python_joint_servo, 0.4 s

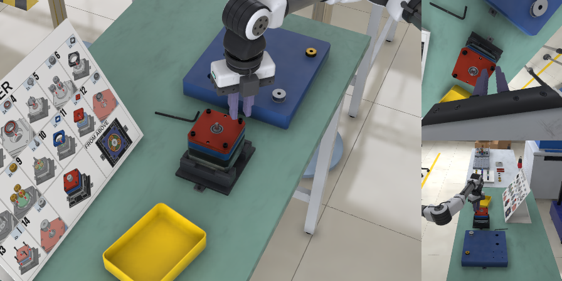R joints 27 98 -79 104 100 -98 -66, 681 209 136, 0 1 -100, -58 -81 -1, 17. Torso joints 614. Camera 203 979 1024, 39 -55 -73, -81 -59 1
arm.servo_j([0.477, 1.708, -1.383, 1.810, 1.750, -1.711, -1.159])
arm.gripper.move(0.017)
torso.move(0.614)

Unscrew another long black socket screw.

arm.servo_j([0.458, 1.783, -1.414, 1.719, 1.810, -1.680, -0.382])
